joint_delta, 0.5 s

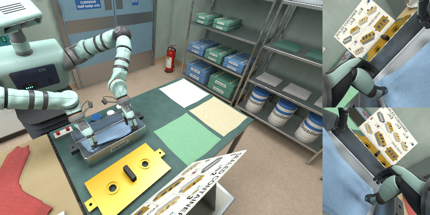R joints 119 24 -101 93 -141 81 -98, 548 76 891, 8 0 -100, 100 1 8, 40, tips 12 13 105, 18 66 106, 4 66 105. L joints -51 144 48 109 69 -41 97, 563 261 892, 8 0 -100, -100 -1 -8, 40, tips 12 -13 104, 18 -66 105, 4 -66 105. Torso joints 170. Base. Camera 1083 -24 1517, -56 52 -65, 64 76 6

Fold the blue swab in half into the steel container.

R475484484494473489528500t500500500i500500500m500500500 L456514506493430509555501t500500500i500500500m500500500 B500500500
